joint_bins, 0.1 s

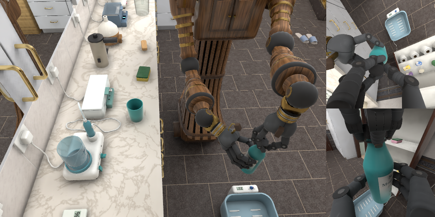R joints 24 -8 72 58 -48 14, 746 -7 936, 68 70 -23, 73 -67 13, 51, tips 0 -36 145, 23 30 146, 0 32 146, -23 31 146. L joints 69 -17 35 -1 -99 -106, 745 13 1025, 7 -12 -99, 54 84 -6, 26, tips 0 14 143, 23 2 144, 0 -30 147, -23 0 144. Torso joints 781. Camera 1139 -360 1699, -65 3 -76, 4 100 0

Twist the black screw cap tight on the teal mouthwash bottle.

128 128 128 128 128 128 73 128 128 128 128 128 128 128 128 128 128 128 128 131 128 123 128 129 103 23 128 128 128 128 129 127 128 129 127 128 126 129 128
